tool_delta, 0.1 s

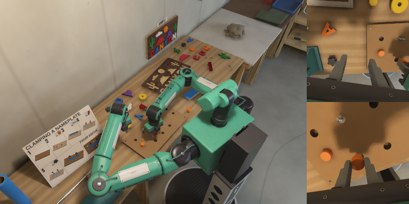R 0 1312 889, 0 100 -3, 79 1 61, 27. L -180 1182 807, -1 100 1, 78 0 62, 46. Base. Camera 1397, 0 75 66, 100 0 0

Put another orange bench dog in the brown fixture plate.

R501502501500500500490 L500501500500500500500 B500500500
